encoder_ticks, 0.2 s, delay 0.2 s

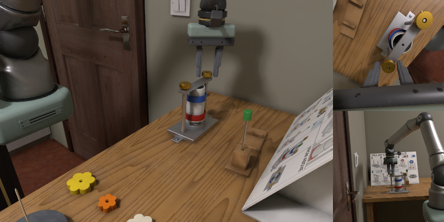R joints 83 33 32 93 -19 60 -84, 310 -469 151, 0 1 -100, -63 78 1, 34. Torso joints 513. Camera -245 -762 349, 70 55 -46, 61 -79 0
2990,2419,2407,3110,1833,2728,1088,34,513

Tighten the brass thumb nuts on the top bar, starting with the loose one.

2945,2405,2340,3111,1878,2718,1319,15,513
